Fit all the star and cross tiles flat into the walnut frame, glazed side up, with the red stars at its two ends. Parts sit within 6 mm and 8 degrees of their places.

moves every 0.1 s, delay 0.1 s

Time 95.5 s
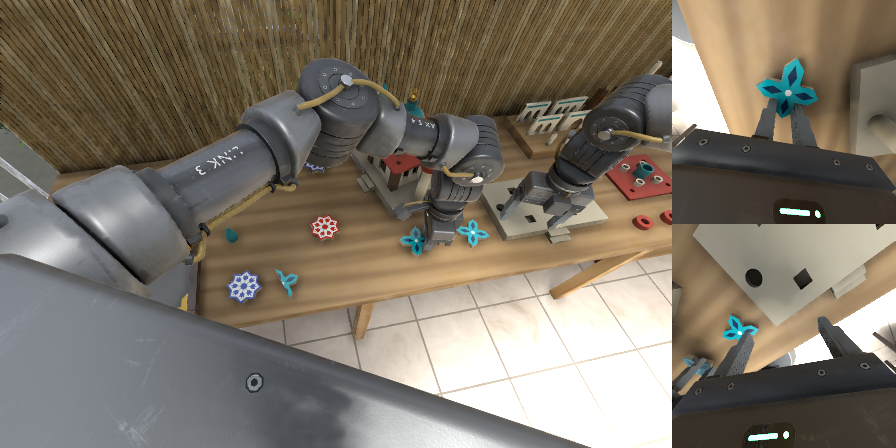C557 R605643342500600500597500475076e621542292 L551655337500600500508500600021e496560331 E517557

R484504497500500500460 L465477494500498500500e465481527
R483503497 L449482492499498500500e452482531
R482503498 L438489490499497500500e446480529
R482504497e497500503 L433496489499497500500e445485525
R483505496e495502504 L432499488499497501500
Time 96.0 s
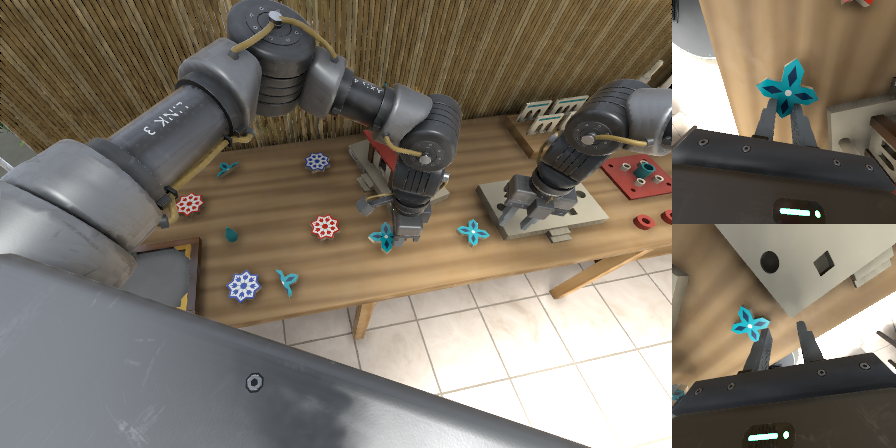C557 R597645341500600500597500475036e619543294 L526646332501600500504500600021e472550345 E517557

R484504497e495503504 L433500488499497501500
R483504498 L433500489499497501500
R483504497 L433501489499497500500
R482504497 L432501489500497500500
R483505497 L433500489500497501500
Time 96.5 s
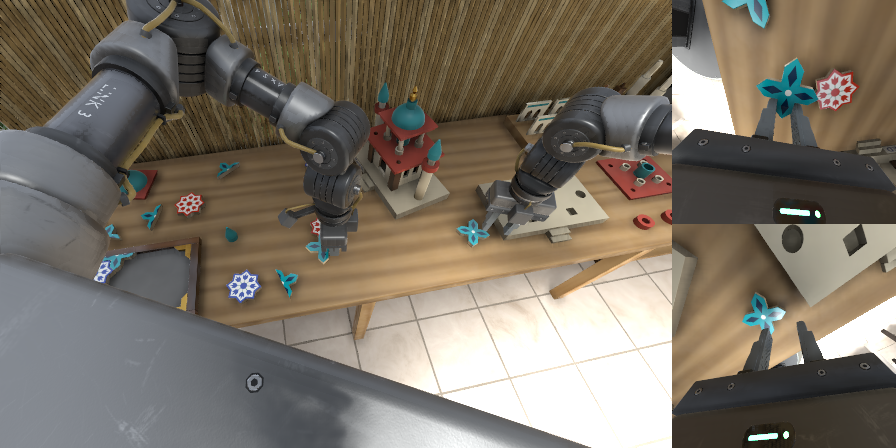C557 R588647339500600500597500475036e616545296 L491646327501600500498500600021e442550351 E517557

R485510497 L434500489500497501500e441497499
R487516497 L433500489499497501500
R490517498 L434500489499497500500
R493514498 L434500489500497500500
R497508499 L434500488500497501500
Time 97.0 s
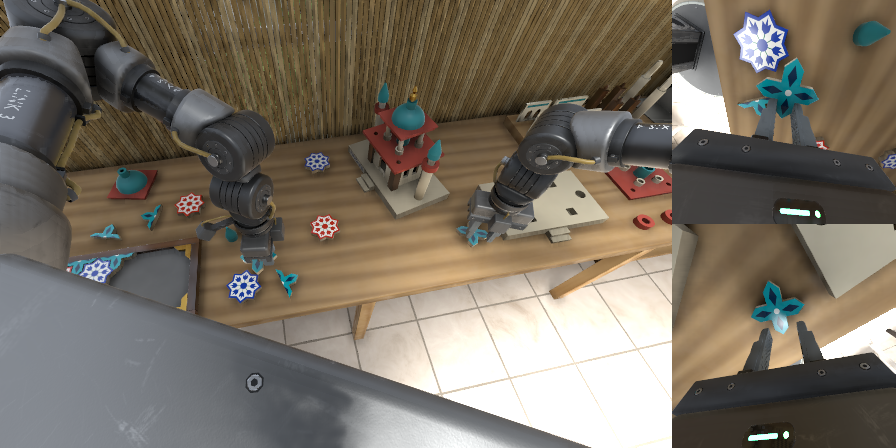C557 R582654338500600500597500475036e613550298 L457646321501600499493501600021e408551346 E517557

R500505499 L433500488500497501500
R501502500 L433500489500497500500
L434500489500497500500
L433499489500497501500
L433499489500497501500
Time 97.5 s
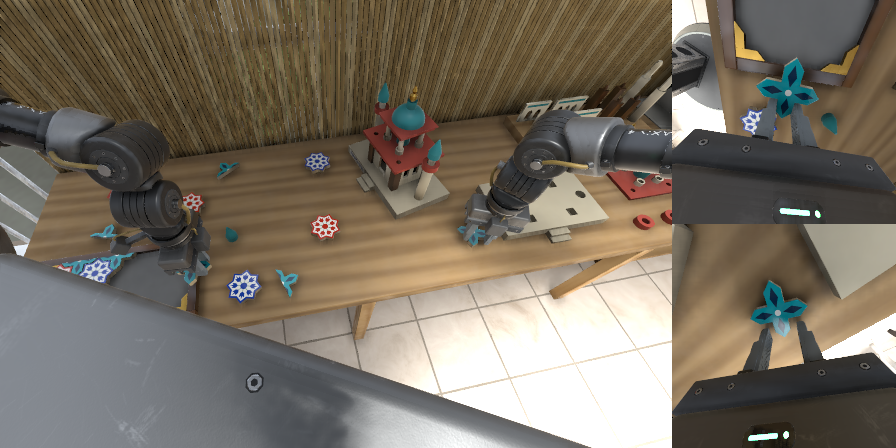C557 R582655338500600500597500475036e613551298 L423646316501600499488501599021e368552319 E517557

L432500489500497501500
L434501488500497500500
L440503489500497500500
L447506491500497501500
L461510494
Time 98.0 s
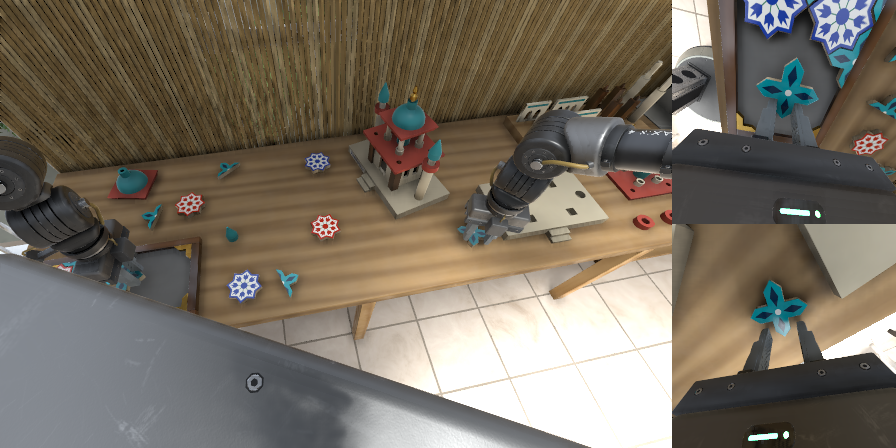C557 R582655338500600500597500475036e613551299 L391648310501600499482501598021e347553279 E517557

L476512497
L489509498
L497505500
hold
hold
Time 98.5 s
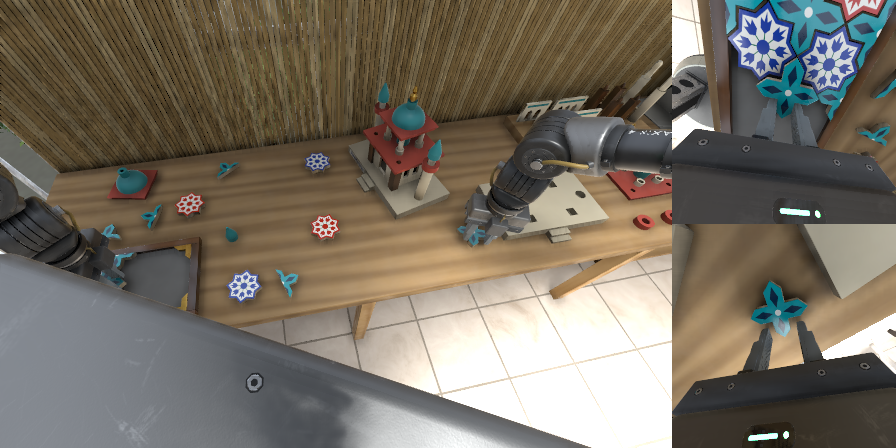C557 R582655338500600500597500475036e612551298 L384652309500600499482501598021e345553274 E517557

hold
L500500500
L500501500
L500503500
L499504500
L499505500
L500505500
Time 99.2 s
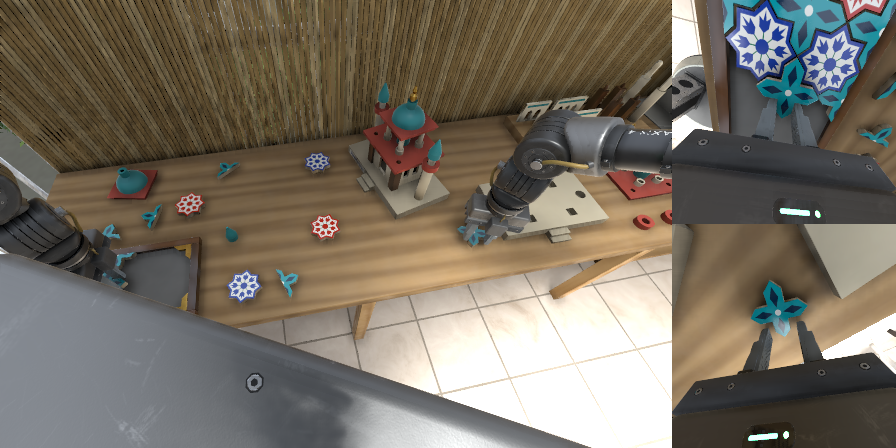C557 R582655338500600500597500475036e612551298 L384653309500600499482501598021e345553275 E517557

L501505500
L501505500
L500505500
L500503500
L500502500501500500510
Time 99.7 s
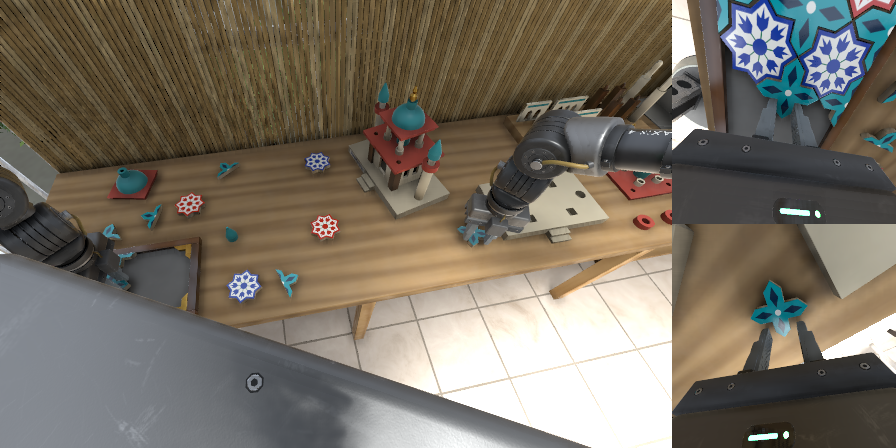C557 R582655338500600500597500475036e612551298 L384656309500600499482501598021e346553276 E517557

L500501500501500500509
hold
hold
hold
hold
L500493500
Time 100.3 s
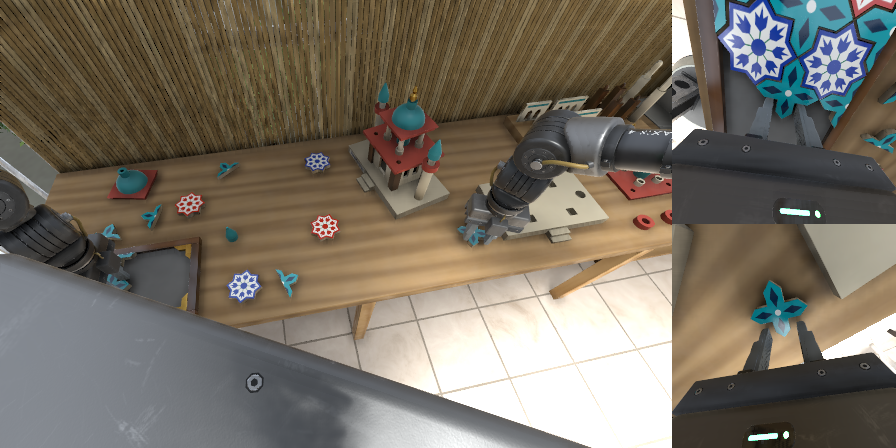C557 R582655338500600500597500475036e612551298 L384657310500600500482500598030e346553276 E517557

L501486501500501500539
L505482506500502500500
L511482514500504500500
L521488528500509500500
L531496540499513500500
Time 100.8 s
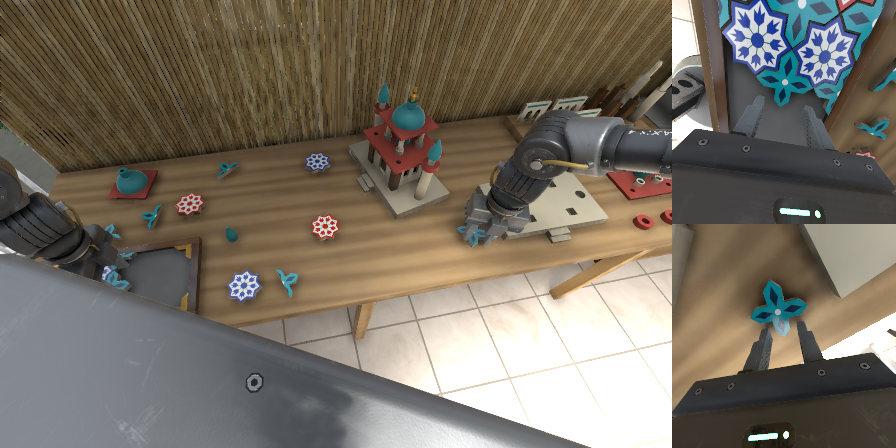C557 R582655338500600500597500475036e612551299 L387649314500600500486500599067e347553281 E517557

L539500548499516500500
L542500551500517500500
L543500549500517500500e534498562
L543499547500517500500e539497558
L545499546501517500500e541495553
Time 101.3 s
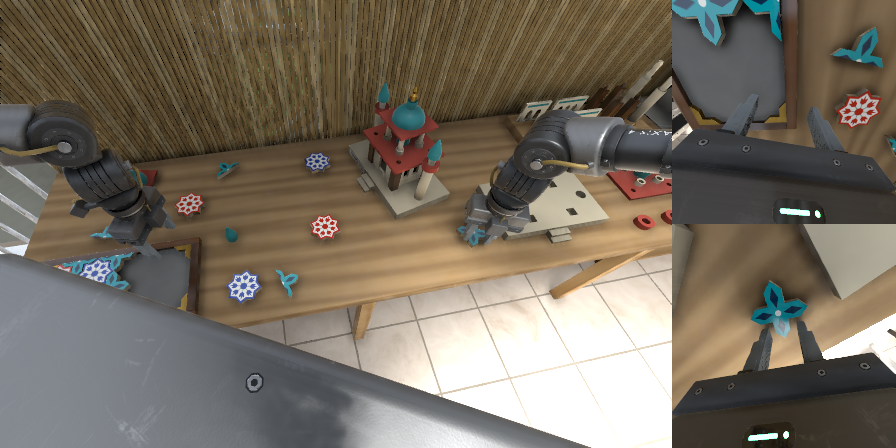C557 R582655338500600500597500475036e612551298 L407649338500600499515501599069e363552314 E517557

L547500546501517500500
L547500545500517500500
L548499543500518500500
L549499541501517500500
L550500540501517500500
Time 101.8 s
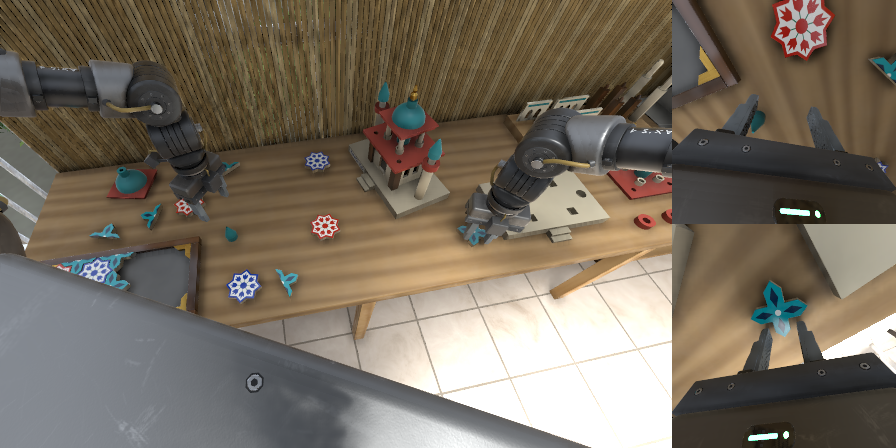C557 R582655338500600500597500475036e612550298 L431648361500600499545501589069e388551336 E517557

L552500539500517500500e558498529
L552500538500517500500e560497526
Re499498501 L553499537501517499500
L554499536501517500500
L555499535501517500500
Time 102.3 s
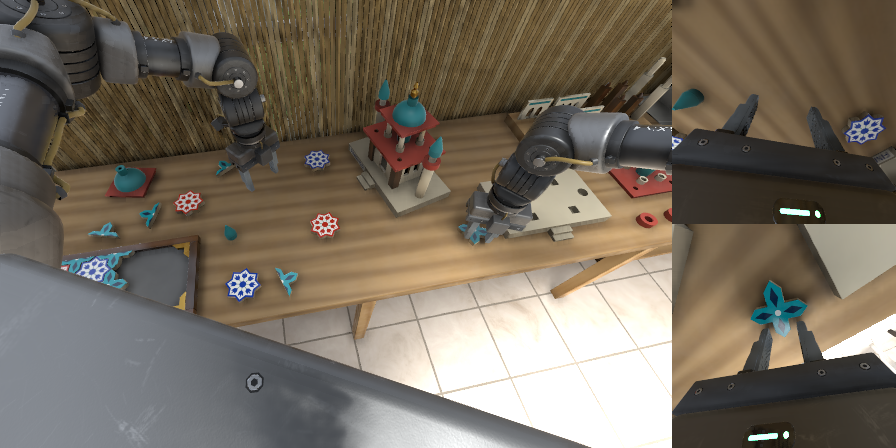C557 R582654338500600500597500475036e612549298 L458648381500600499570501572069e420549349 E517557

L556502532500517500500
L553506529500516500500
L546511525501514500500
L533514518501510500500
L521513511501506500500
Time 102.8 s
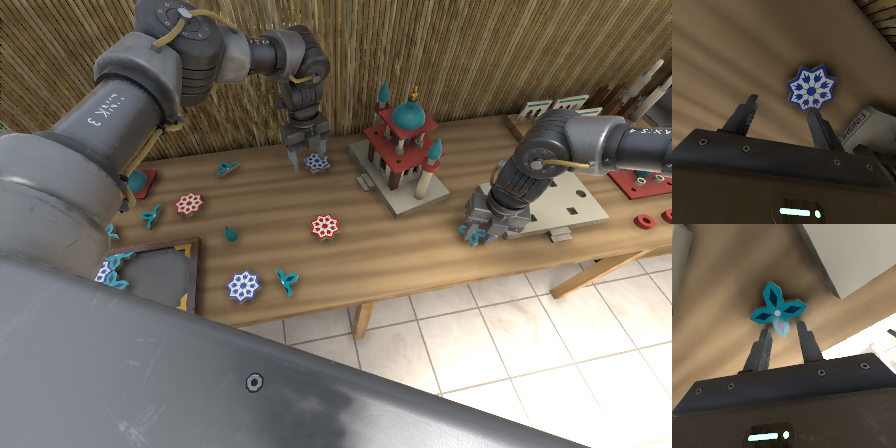C557 R582655338500600500597500475036e612550298 L485651396499600499587501549069e456557349 E517557

L508510505
L502506502
hold
L499501500
hold
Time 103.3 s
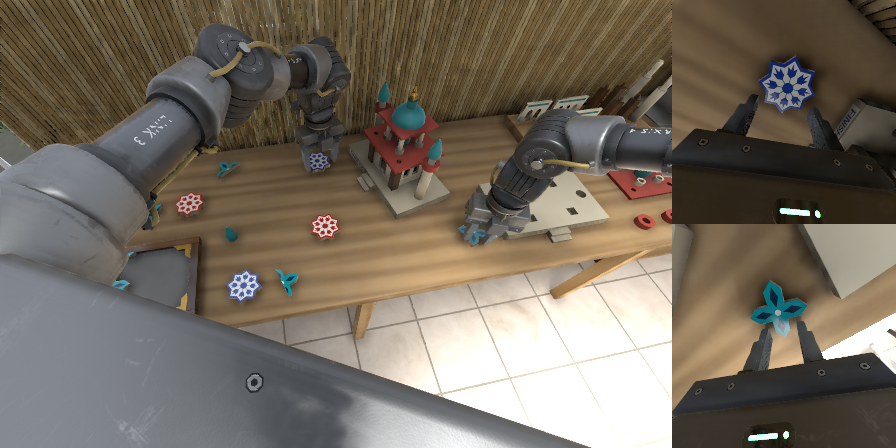C557 R582655338500600500597500475036e612550298 L489655398499600499589501546069e462561347 E517557

hold
L499502500500501500500
L499504499
L499507499
L499508500500500500476
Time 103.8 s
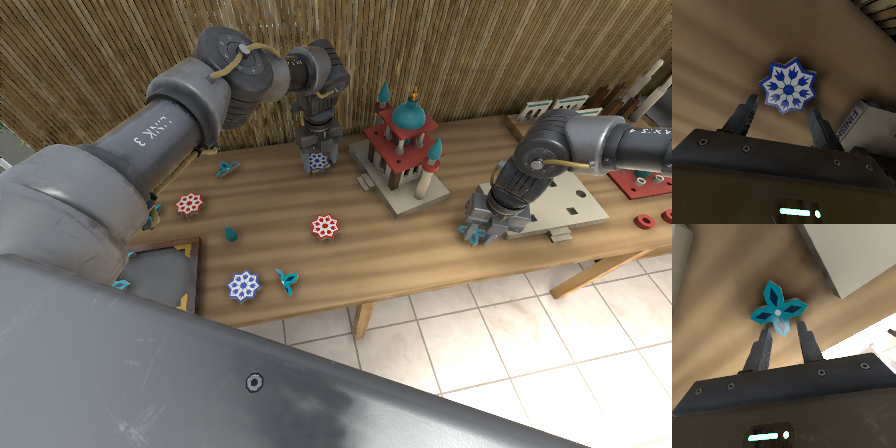C557 R582655338500600500597500475036e612550298 L488657398499600499589501546069e462562347 E517557

L500506500
hold
hold
L500499500
L500493500
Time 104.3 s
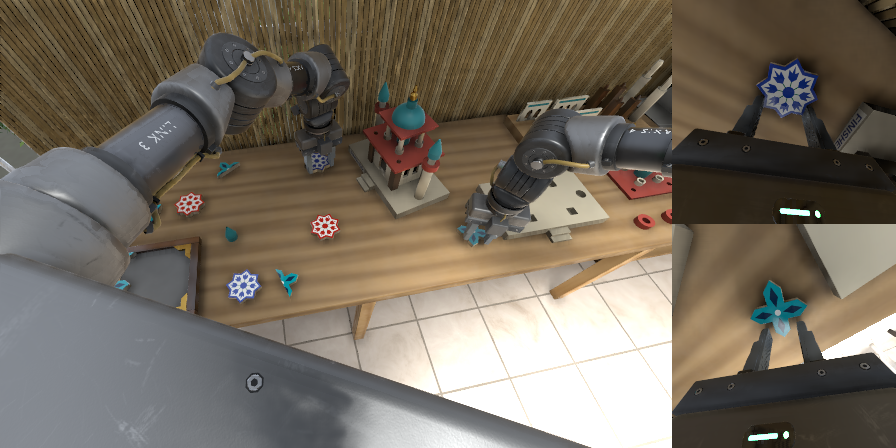C557 R582655338500600500597500475036e612550298 L488658398499600499589501546054e463563347 E517557

L499486499500499500500
L494480495500497500500
L486476489500495500500
L473471479500490500500
L461469469500486500500
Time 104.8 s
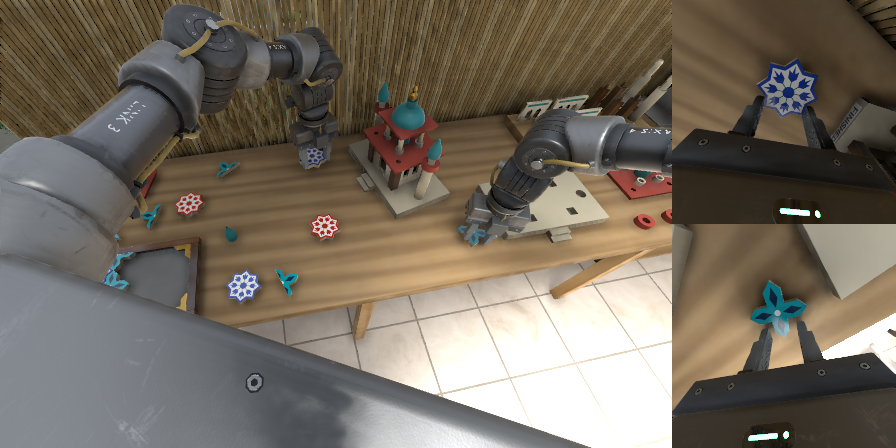C557 R581655338500600500597500475036e612550298 L482648393499600500585501553054e447553350 E517557

L453474463500483499500
Re501500500 L450481460499481499500e426485493
L449490459499480500500
L449496458499480500500
L449500458499481500500
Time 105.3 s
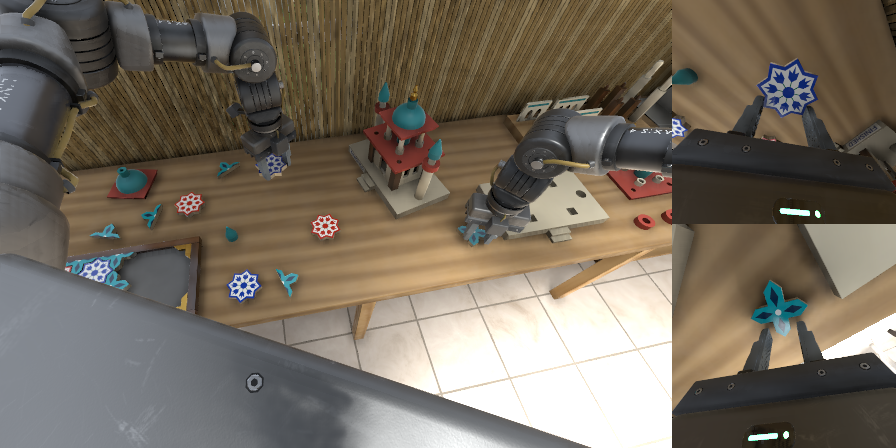C557 R582655338500600500597500475036e612550298 L458639374500600500563500577054e409546346 E517557

L448501458499481500500
L448501458499480500500
Re501500500 L449501458499480500500e448500469
L449500459499481501500
L450500459499481501500
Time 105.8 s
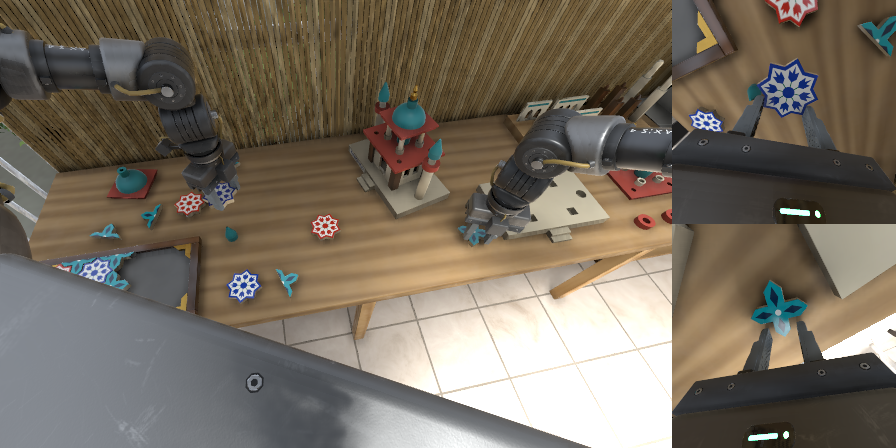C557 R582655338500600500597500475036e612550298 L431639353500600500534500594054e380547331 E517557

L450500460499481500500
L449501459499481500500
L449506459500481500500
L450513460500481500500
L454518463500482500500
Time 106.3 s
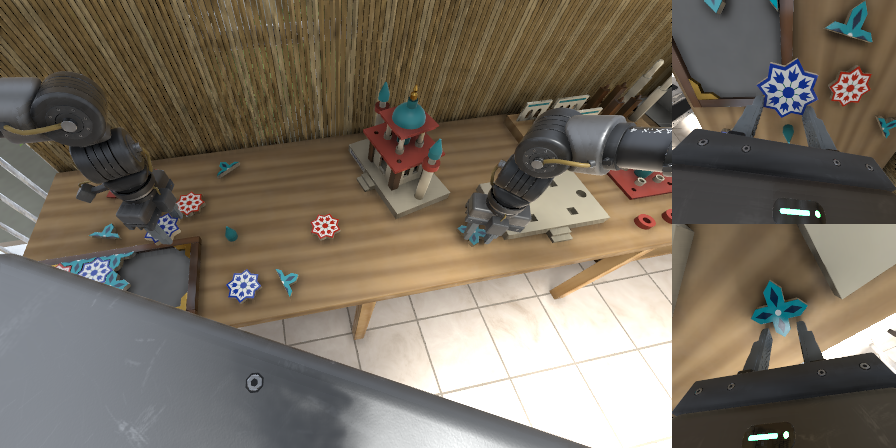C557 R582655338500600500597500475036e612550298 L405642332501600500500500600054e357551304 E517557

L460520467500485501500
L471518476499489501500
L482514486499493500500
L492509494500497500500
L498505498
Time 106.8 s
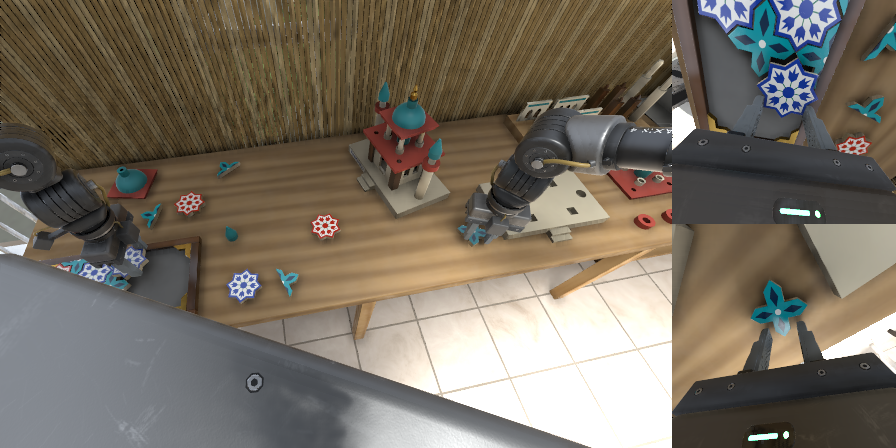C557 R582655338500600500597500475036e612550298 L392651321501600499482501598054e349553289 E517557

hold
L500500500
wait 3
R500501500 L500500500500499500500
R499503500500499500500 L500501500
R498504500 L500503500500499500500
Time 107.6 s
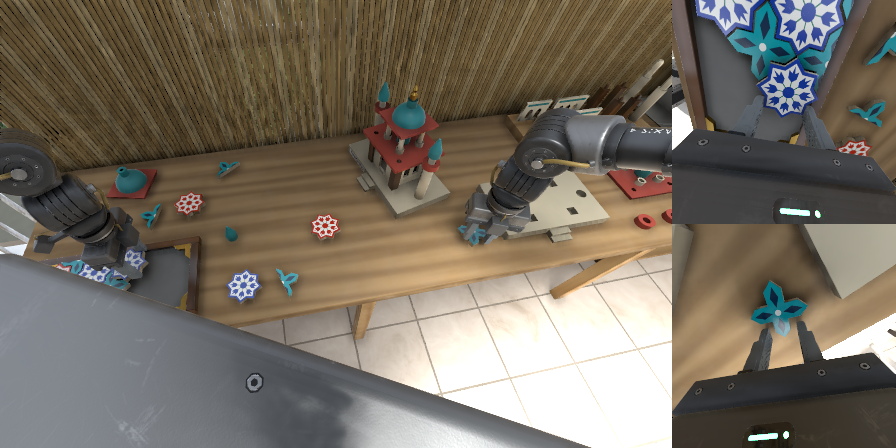C557 R581655338500600500597500476036e612550299 L392651321501600499481501598054e349553289 E517557

R499503500 L500504500
R500503500 L500505500
R500503500 L501505500
R500503500 L501505500
R500503500 L500505500
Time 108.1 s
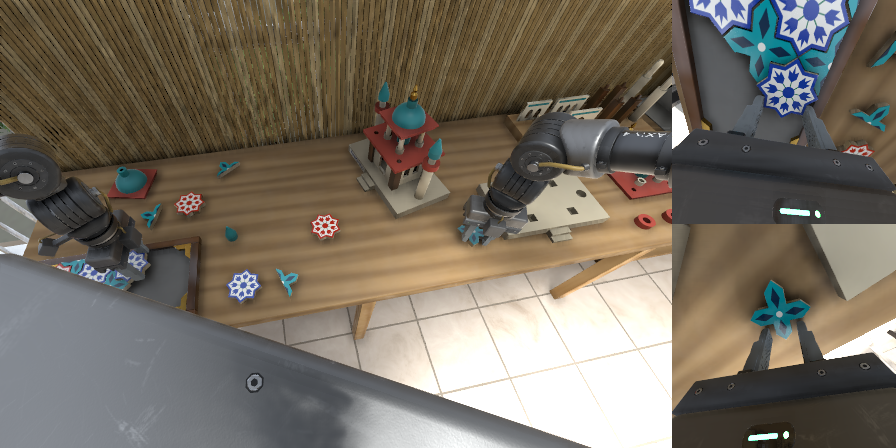C557 R581657338500600500597500476036e612552299 L392654321501600499481501598054e350553290 E517557

L500504500
R500502500 L500502500
L500501500
hold
hold
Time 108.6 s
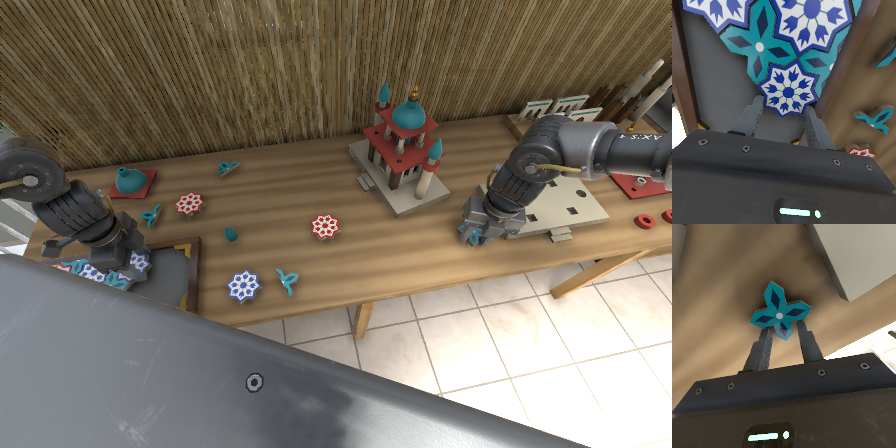C557 R581658339500600500597500476036e611552299 L392655321500600499481501598054e350553291 E517557

R500500500500500500476 L500501500500499500510
L500501500500499500509
hold
hold
L500500499
hold
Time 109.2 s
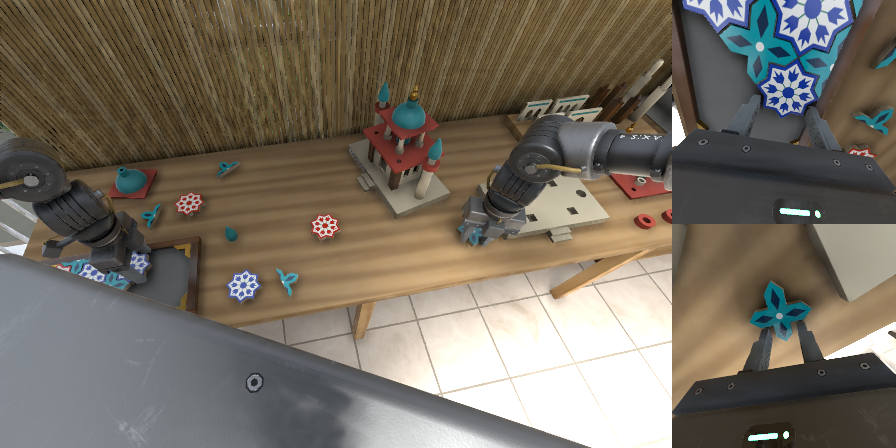C557 R581658339500600500597500476036e611552299 L392655321500600499480501598063e350553291 E517557

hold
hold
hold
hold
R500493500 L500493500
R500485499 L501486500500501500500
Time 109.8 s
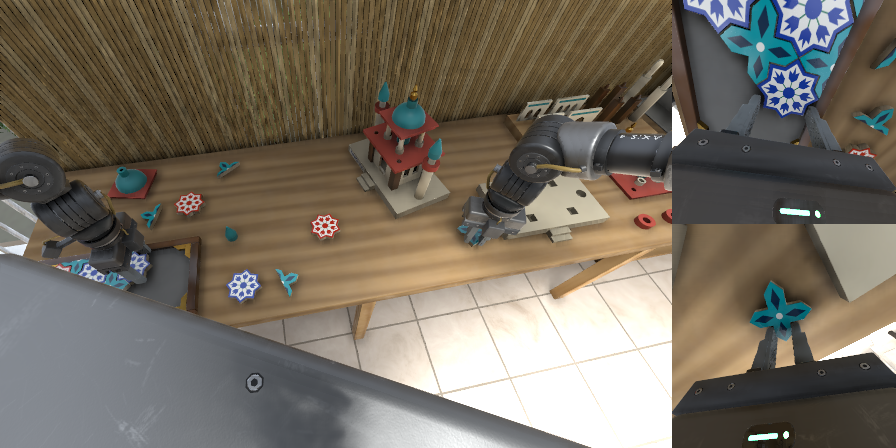C557 R581657338500600500597500476021e611552299 L392655321500600499480501598063e350553290 E517557

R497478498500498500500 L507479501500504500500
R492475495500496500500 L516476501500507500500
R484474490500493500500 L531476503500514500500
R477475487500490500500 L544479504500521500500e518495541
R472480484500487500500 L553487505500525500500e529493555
